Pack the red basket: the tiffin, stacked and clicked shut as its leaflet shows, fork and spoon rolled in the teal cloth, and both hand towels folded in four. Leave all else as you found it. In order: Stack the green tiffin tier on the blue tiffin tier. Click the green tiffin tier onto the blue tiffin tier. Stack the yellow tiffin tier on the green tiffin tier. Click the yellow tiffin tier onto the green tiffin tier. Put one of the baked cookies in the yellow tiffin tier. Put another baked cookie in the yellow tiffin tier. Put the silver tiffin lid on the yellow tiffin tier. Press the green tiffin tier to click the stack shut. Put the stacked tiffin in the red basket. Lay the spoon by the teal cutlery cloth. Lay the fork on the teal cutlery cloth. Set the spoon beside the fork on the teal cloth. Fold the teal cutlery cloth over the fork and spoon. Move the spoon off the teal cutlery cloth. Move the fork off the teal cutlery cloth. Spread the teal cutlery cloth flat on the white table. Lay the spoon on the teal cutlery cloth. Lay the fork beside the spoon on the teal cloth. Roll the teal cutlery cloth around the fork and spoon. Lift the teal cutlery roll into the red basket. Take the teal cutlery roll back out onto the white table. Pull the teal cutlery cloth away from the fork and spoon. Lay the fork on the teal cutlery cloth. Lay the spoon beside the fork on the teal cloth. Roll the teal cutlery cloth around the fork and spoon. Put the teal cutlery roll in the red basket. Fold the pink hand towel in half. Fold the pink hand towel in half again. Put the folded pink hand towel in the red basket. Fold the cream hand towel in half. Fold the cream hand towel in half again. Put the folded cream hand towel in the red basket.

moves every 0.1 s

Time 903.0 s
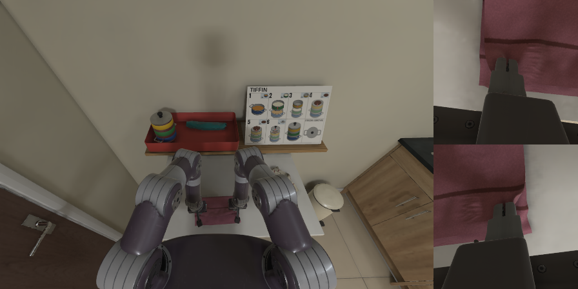C548 R528741338497599513600502508002e529614334 L478740334505599513600495507002e476614330 E500548

R501514486 L500515485
R501513487 L500513487
R500512489 L501512489
R500509491 L501509491
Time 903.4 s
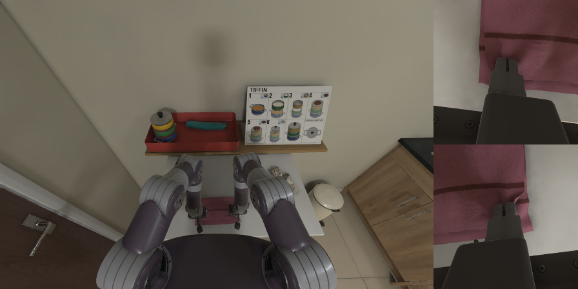C548 R528746334497599513600502508002e529620333 L478746330505599513600494507002e477620329 E500548

R500506494500500501500 L500506495
L500502497
R500500499 L500500499500499500500
hold
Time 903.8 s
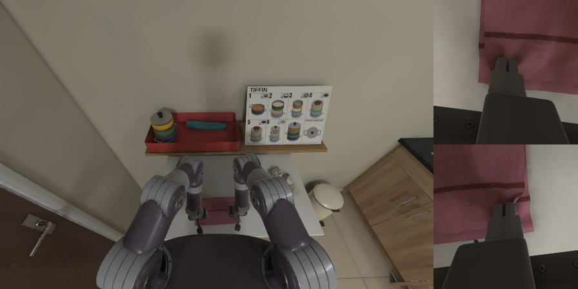C548 R528748333496599513600503508002e529622332 L478747329505599513600494508002e478622328 E500548

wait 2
R500500499 L500500498
R501501498500499499510 L500502498500500500510
R501502498500499499505 L500502498500500500505
R501502498501500500506 L500501498500500499515
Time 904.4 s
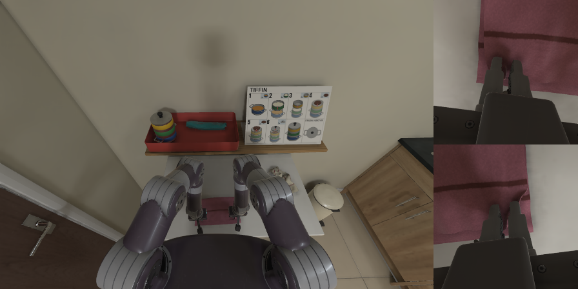C548 R528749333496599513600502509007e529623332 L478748328504599513600494508010e478623328 E500548

R502501499501500500500 L499500498
R503499499500500500521 L498500499501500500514
R502497500 L498498499
R501494500 L498495499
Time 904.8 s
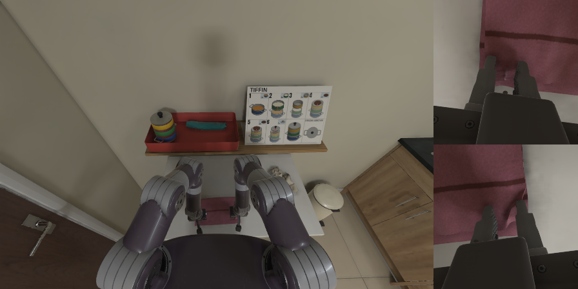C548 R529749332496599513600503509026e530623332 L477748328505599514600494508026e477623328 E500548

R501486500 L499486500
R500478500 L500478501500502500500
R499482500501498499500 L501479503499512502500
R498490499501497499500 L501485504498521503500
